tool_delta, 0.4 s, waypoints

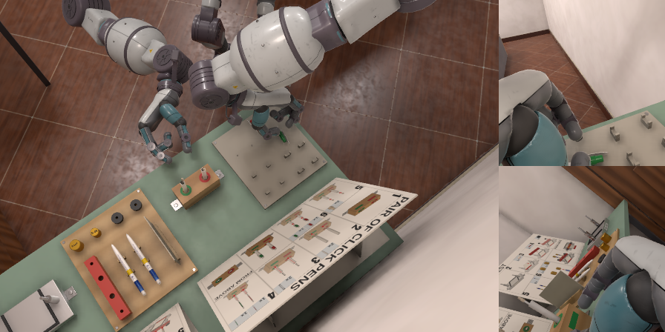R -173 986 395, 54 5 -84, -84 0 -54, 17, tips 21 32 154, 23 84 155, 9 54 93. L 89 1010 466, 30 90 -31, -83 9 -55, 6, tips 24 -39 133, 26 -77 135, 8 -54 93. Base. Camera 1838, 0 94 34, 100 0 0

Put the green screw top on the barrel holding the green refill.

R500500500500500500499t500500500i499500500m500501500 L494505519500500500506t500504500i499496500m500500500 B500500500
